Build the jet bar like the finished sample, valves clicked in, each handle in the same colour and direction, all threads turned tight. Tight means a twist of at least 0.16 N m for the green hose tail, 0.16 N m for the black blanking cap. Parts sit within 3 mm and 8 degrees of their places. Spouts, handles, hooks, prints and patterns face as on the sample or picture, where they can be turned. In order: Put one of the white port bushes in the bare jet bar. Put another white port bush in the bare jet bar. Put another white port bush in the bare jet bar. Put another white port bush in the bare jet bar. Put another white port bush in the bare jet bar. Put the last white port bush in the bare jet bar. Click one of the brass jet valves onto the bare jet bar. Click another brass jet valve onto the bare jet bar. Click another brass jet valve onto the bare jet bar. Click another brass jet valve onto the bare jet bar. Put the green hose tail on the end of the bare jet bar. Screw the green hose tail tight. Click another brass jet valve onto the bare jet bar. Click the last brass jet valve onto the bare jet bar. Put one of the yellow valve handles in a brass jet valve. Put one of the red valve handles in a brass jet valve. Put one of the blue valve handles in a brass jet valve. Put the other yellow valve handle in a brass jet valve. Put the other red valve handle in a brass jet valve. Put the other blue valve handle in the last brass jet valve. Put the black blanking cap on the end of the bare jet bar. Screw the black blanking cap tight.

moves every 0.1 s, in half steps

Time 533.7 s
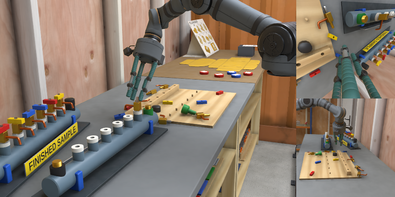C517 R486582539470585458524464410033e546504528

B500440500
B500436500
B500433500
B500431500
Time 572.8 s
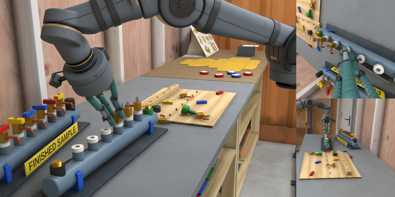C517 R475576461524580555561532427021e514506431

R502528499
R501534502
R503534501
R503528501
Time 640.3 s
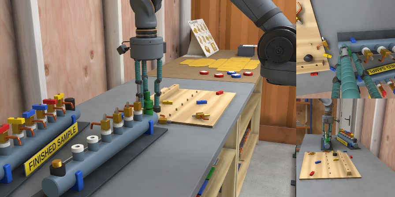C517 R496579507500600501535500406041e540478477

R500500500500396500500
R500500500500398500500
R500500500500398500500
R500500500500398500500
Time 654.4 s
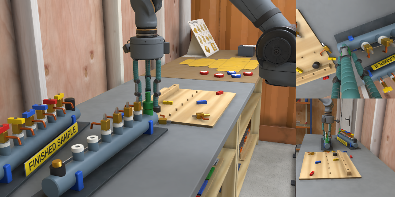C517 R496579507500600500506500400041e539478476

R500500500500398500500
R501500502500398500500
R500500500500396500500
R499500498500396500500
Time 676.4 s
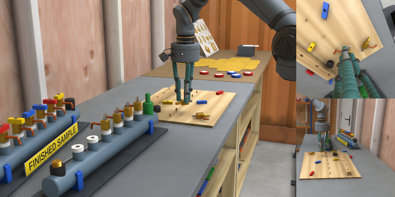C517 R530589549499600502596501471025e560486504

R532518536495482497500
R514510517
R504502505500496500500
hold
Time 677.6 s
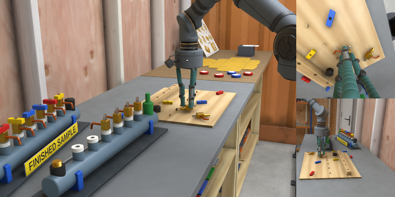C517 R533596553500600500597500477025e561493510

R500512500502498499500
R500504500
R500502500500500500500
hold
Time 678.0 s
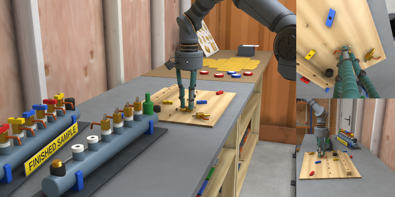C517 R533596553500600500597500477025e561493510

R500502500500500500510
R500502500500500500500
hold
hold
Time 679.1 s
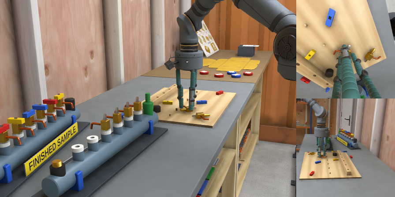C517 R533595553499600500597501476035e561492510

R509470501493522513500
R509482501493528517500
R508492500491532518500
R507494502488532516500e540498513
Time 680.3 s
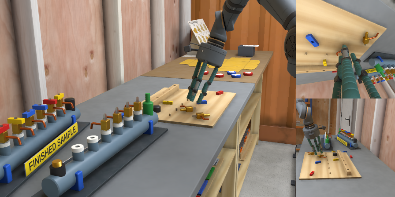C517 R538590554461591486557512419032e582491517

R509502501481528514500
R509502501479526513500
R511502501479526513500
R511502501479526513500
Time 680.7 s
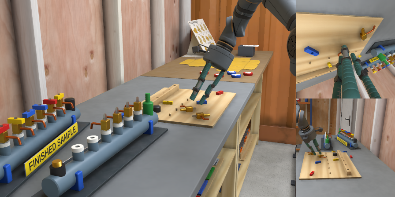C517 R540591554449584482538503408032e589494521

R511502501476526512500
R509502501474524512500
R509502501474524512500
R511502501476524512500
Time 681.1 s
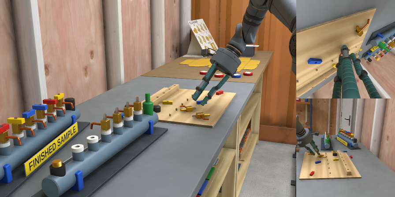C517 R542591554438575478520488403032e595499525

R508504500474522510500
R508504500472522511500
R507506502472522511500
R507506502474520510500
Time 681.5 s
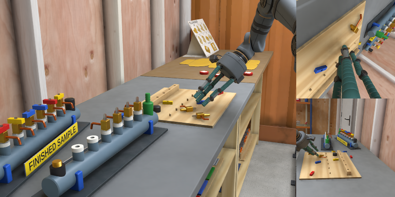C517 R544592554428565475505468405032e601506528

R504506501480514508500
R502504499487508504500
R500502500492504502500
R500500500
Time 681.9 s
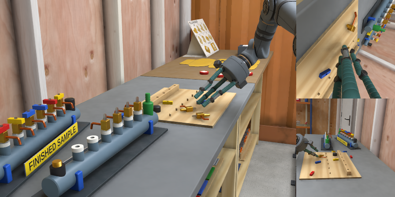C517 R545593554424559473500457410032e603511530

hold
hold
hold
R483500499
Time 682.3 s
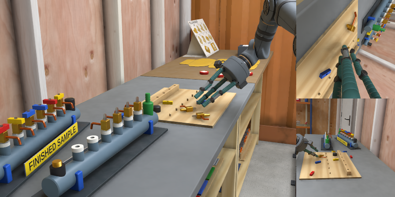C517 R545593554424559473499457410032e604511530

R468502497501498497500
R463508495
R467514494501498497500
R474516491
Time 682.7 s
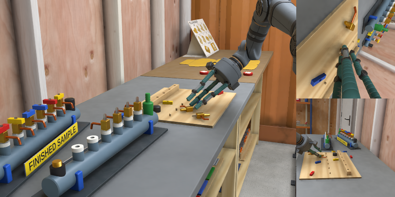C517 R537595553425560472500458409032e598511530

R481514493
R491508497
hold
R500500500
R500500500500500500468
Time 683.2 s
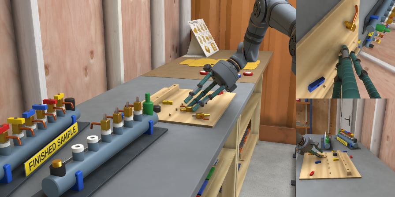C517 R535596552425560472500458409032e596512530

hold
hold
hold
hold
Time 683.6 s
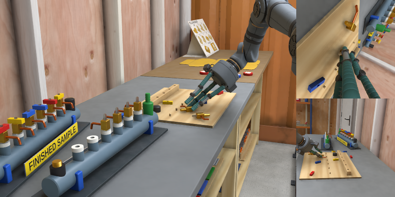C517 R535596552425560472500458409022e596512530

hold
hold
hold
R499476498504500499500
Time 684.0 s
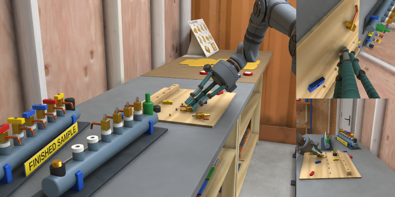C517 R535596552425560472500458409021e596512530

R496452493509498495500
R486432475515496489500
R472422458519494486500
R464418446522492483500
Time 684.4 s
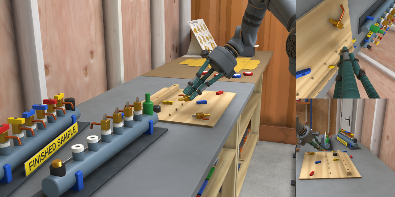C517 R532583548430568478499469405021e591493521

R463420442522492483500
R462424439522492483500
R458430433521490481500e469426394
R452440427521490481500
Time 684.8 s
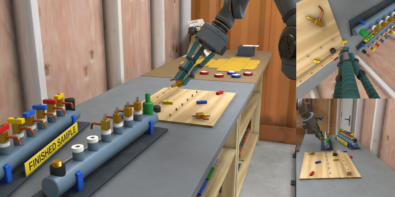C517 R524566534441580488501486401021e583473498

R451448423521490481500
R448456420521490479500
R445462417521490479500
R444468415519490479500
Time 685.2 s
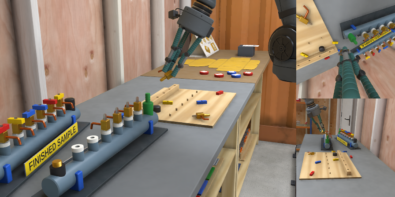C517 R513556516454589499507503400021e576464474

R446472414519490479500
R446474414519490479500
R444476413519490479500
R444476415517492480500
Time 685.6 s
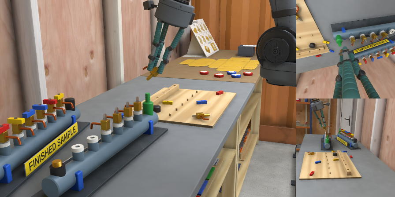C517 R501550497468594510517516403021e568461455

R446476414516492478500
R446476414518490478500
R446476414518490478500
R446478414516490478500
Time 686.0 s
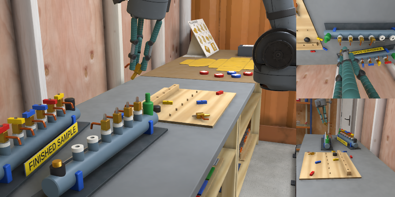C517 R489545478483596521526525407021e556462442

R446480414516490478500
R444486415518488476500
R444496413517488474500
R446514414516488472500
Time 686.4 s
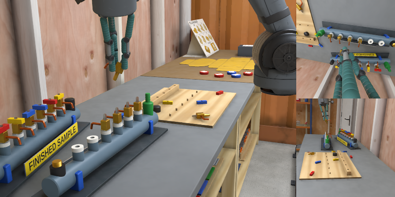C517 R477541459499594533539531413021e536468430

R448532420518488471500
R455556430516488472500
R463576440514488472500
R468586451514490472500
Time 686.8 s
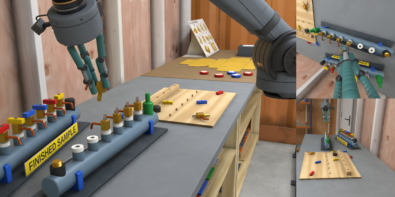C517 R467552443516588545553531421021e514484416

R472586458513492475500
R478568469509492482500
R486544481505494490500
R493520492501498496500
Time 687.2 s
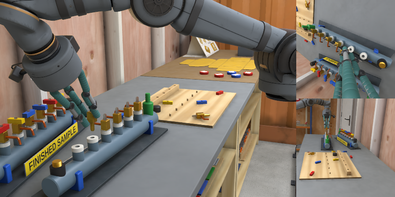C517 R463567435526581553561529426021e502506407

R497508499
hold
hold
hold
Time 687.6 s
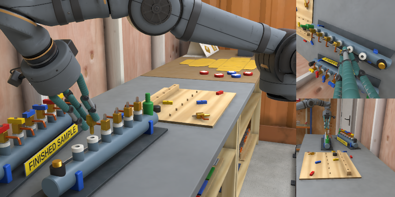C517 R462568435526581552561528426021e501508407

R501510497502500499500
R501520497503500501500
R499522498
R500518500
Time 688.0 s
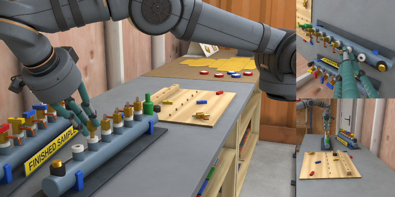C517 R462572435526580554561529427021e501508406

R500512500
hold
hold
hold
R502510499
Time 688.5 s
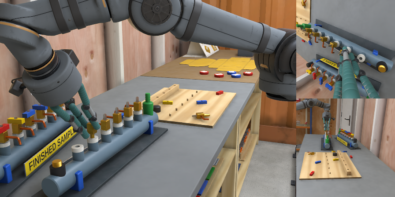C517 R462573435526581553561529426021e501508407

R502522499
R500524500
R502520499
R502526499
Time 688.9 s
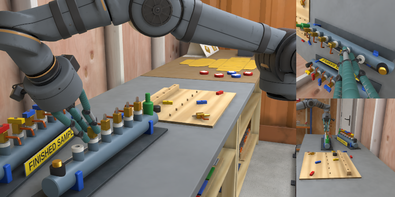C517 R462576435525580555561531427021e501509406

R502532499
R502532499
hold
hold
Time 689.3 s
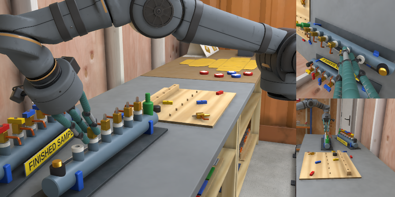C517 R462577435524579556561532428021e500509406

R502518499
R502510499
R500502500
R500494500
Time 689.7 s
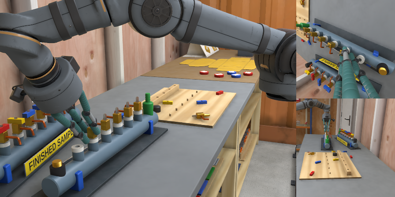C517 R462577435525580554561530427021e501509406

hold
hold
R500494500499500498512
hold
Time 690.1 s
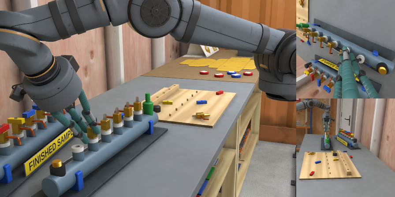C517 R462576435526581553561529426025e500509407

hold
R502500499500500500500
hold
hold
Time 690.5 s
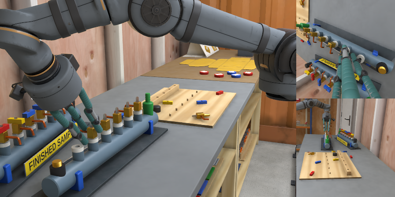C517 R462576435526581553561529426033e501508407

R495480489499498498500
R490462482498496494506
R502450493492490488500
R518446517488484483500
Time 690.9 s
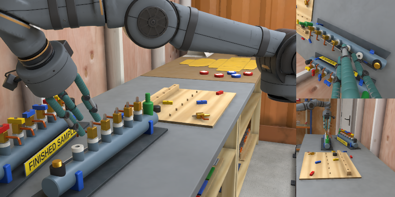C517 R462567433527581551567522429039e499513405

R530442541487480479500
R537446551484478476500
R539452553484478476500
R542460554484478476500
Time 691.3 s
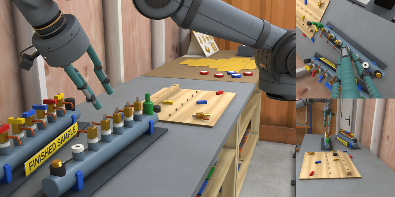C517 R469556444533582547580502440039e503501413

R543470556483476478500
R542480560483476478500
R544490562483478478500
R544496562481478479500
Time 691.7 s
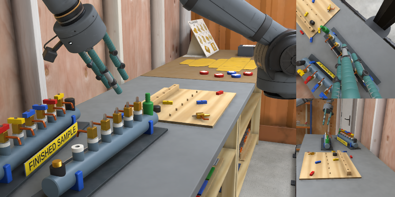C517 R479552458539582543588481457039e508491423

R544502562481478479500
R545506564481478481500
R546512565479478481500
R546514565479478481500
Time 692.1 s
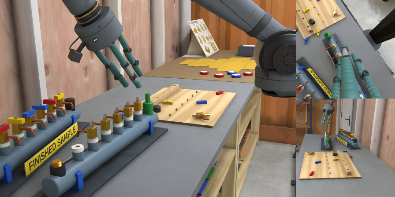C517 R489554472544582537590462477040e513486434

R546516565479478481500
R546516565479476481500
R546518567478478482500
R546518567478478484500
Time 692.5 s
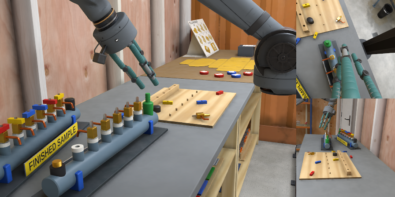C517 R499557487550581532585447500040e517485445

R546518567478478484500
R547516565478478484500
R546516565476478484500
R546518567476476484500
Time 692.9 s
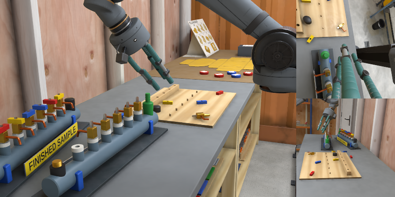C517 R509561502555579527576439525039e520486457

R546518567476476484500
R547516565476478484500
R546518565477478486500
R544520566475478487500
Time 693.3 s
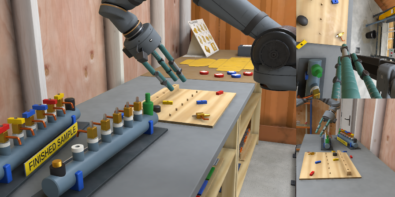C517 R519565516560577522562438548039e522489469

R542522562475478487500
R539524559475478487500
R535528552475478487500
R533534544475478487500
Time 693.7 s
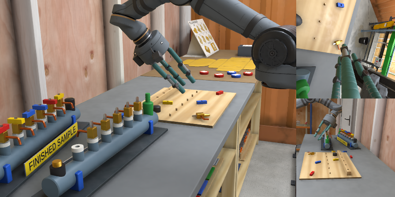C517 R528571529565574517546444569039e524496481

R526540538473478487500
R518550526473480487500
R507564508474480489500
R497570497474480491500
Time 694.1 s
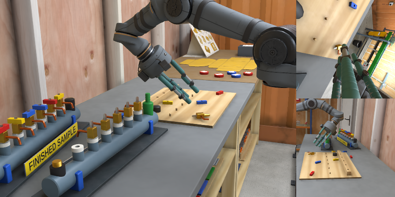C517 R531584533569571512529458586039e523508489

R493558492481484493500
R496538495488490495500
R497520499493494498500
hold
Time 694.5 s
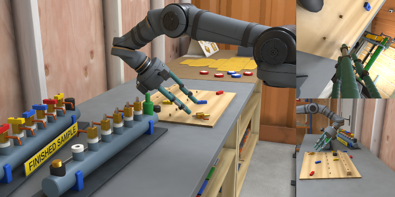C517 R530591532571570510522464591039e521517490

hold
hold
R514502498500498500500
R528506495502496499500
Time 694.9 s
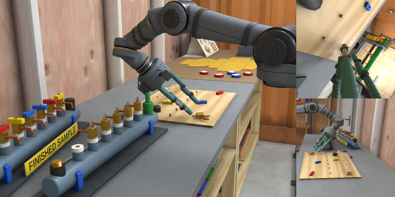C517 R532591532571570512521464591039e521516490

R532512496
R527518500
R522520504
R518516503
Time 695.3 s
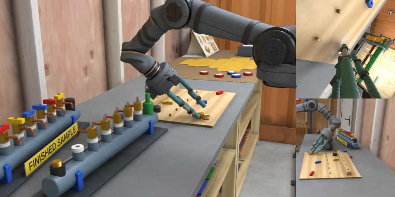C517 R538595532571569512520463591040e523512491

R511508501
hold
hold
R500500500500500500460
R500500500
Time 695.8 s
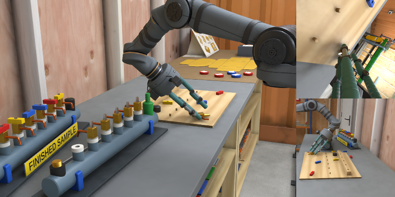C517 R539596532571569512520463591039e524511491

hold
hold
hold
hold
